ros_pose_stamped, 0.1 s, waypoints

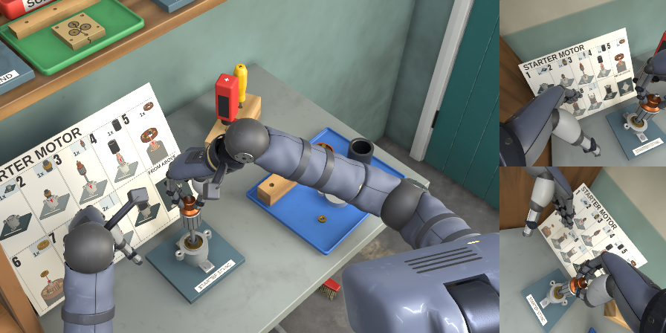R 609 32 205, 1 1 -100, 78 63 2, 15, tips 15 32 124, 23 61 125, 6 63 125, -10 43 56, -22 42 51. L 596 182 207, 9 -38 -92, -97 -24 0, 96, tips 15 12 123, 21 -106 124, 4 -106 125, -13 -107 122, -28 -104 102. Base. Camera -82 304 1145, 57 -33 -75, -49 -87 1
right_pose: {position: {x: 0.6093, y: 0.0317, z: 0.2054}, orientation: {x: 0.432, y: 0.902, z: 0.008, w: 0.002}}
right_gripper: {position: 0.0145}
right_thumb: {thumb_x: 0.0146, thumb_y: 0.0324, thumb_z: 0.1238}
right_index: {index_x: 0.0234, index_y: 0.0608, index_z: 0.1255}
right_middle: {middle_x: 0.0056, middle_y: 0.0629, middle_z: 0.1248}
right_ring: {ring_x: -0.0099, ring_y: 0.0427, ring_z: 0.0560}
right_little: {little_x: -0.0218, little_y: 0.0415, little_z: 0.0507}
left_pose: {position: {x: 0.5961, y: 0.1821, z: 0.2070}, orientation: {x: 0.771, y: -0.604, z: 0.157, w: 0.123}}
left_gripper: {position: 0.0960}
left_thumb: {thumb_x: 0.0151, thumb_y: 0.0120, thumb_z: 0.1231}
left_index: {index_x: 0.0211, index_y: -0.1057, index_z: 0.1242}
left_middle: {middle_x: 0.0040, middle_y: -0.1062, middle_z: 0.1253}
left_ring: {ring_x: -0.0125, ring_y: -0.1069, ring_z: 0.1215}
left_little: {little_x: -0.0281, little_y: -0.1044, little_z: 0.1022}
base: {forward: 0.0000, left: 0.0000, turn_left: 0.000}

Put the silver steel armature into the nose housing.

right_pose: {position: {x: 0.6088, y: 0.0320, z: 0.1806}, orientation: {x: 0.432, y: 0.902, z: 0.002, w: 0.003}}
right_gripper: {position: 0.0002}
right_thumb: {thumb_x: 0.0167, thumb_y: 0.0625, thumb_z: 0.1107}
right_index: {index_x: 0.0207, index_y: 0.0425, index_z: 0.1184}
right_middle: {middle_x: 0.0050, middle_y: 0.0470, middle_z: 0.1170}
right_ring: {ring_x: -0.0100, ring_y: 0.0429, ring_z: 0.0560}
right_little: {little_x: -0.0208, little_y: 0.0399, little_z: 0.0524}
left_pose: {position: {x: 0.5956, y: 0.1823, z: 0.2075}, orientation: {x: 0.771, y: -0.604, z: 0.158, w: 0.123}}
base: {forward: -0.0006, left: 0.0000, turn_left: -0.001}
